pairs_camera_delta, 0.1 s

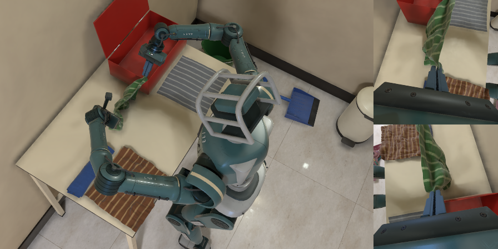R -182 -228 1847, -37 77 52, -87 -49 11, 3. L -307 -32 1730, 13 -3 99, 85 51 -10, 2. Base. Camera 1758, 7 -47 -88

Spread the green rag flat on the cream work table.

R: position x=+17 y=+17 z=+14 rotation rx=+1.1 ry=-0.1 rz=+0.2 grip=+3 | L: position x=+16 y=+18 z=+15 rotation rx=-0.5 ry=-1.1 rz=+0.6 grip=-2 | base forward=+0 left=+0 turn_left=+0.0
